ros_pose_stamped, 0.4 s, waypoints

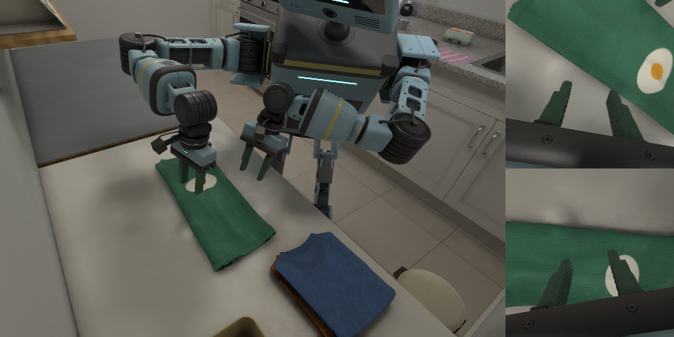R 503 -320 91, 10 -8 -99, -54 -84 2, 46. L 423 -175 92, 28 -22 -93, -45 -89 7, 46. Base. Camera 1040 -120 626, -76 -7 -65, -14 99 6
right_pose: {position: {x: 0.5032, y: -0.3202, z: 0.0909}, orientation: {x: 0.958, y: -0.278, z: 0.061, w: 0.026}}
right_gripper: {position: 0.0464}
left_pose: {position: {x: 0.4225, y: -0.1750, z: 0.0922}, orientation: {x: 0.958, y: -0.221, z: 0.164, w: 0.076}}
left_gripper: {position: 0.0464}
base: {forward: 0.0000, left: 0.0000, turn_left: 0.000}

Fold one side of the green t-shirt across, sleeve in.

right_pose: {position: {x: 0.5071, y: -0.3333, z: 0.0601}, orientation: {x: 0.920, y: -0.386, z: 0.063, w: 0.027}}
left_pose: {position: {x: 0.4144, y: -0.2279, z: 0.0579}, orientation: {x: 0.912, y: -0.366, z: 0.172, w: 0.076}}
base: {forward: 0.0001, left: 0.0001, turn_left: 0.000}
